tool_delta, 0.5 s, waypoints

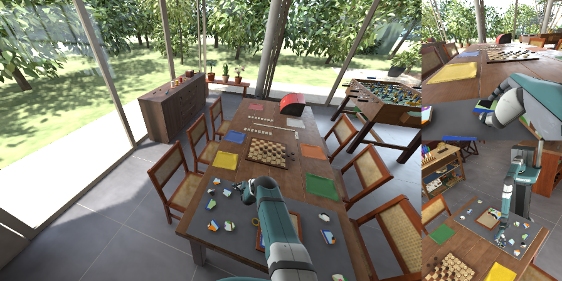R 192 958 701, -47 73 50, 71 -1 70, 19, tips 15 23 124, 15 69 125, 6 44 73. Base. Camera 1744, 0 61 79, 100 0 0

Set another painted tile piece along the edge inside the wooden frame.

R502501501517459472484t500508498i501491498m500500494
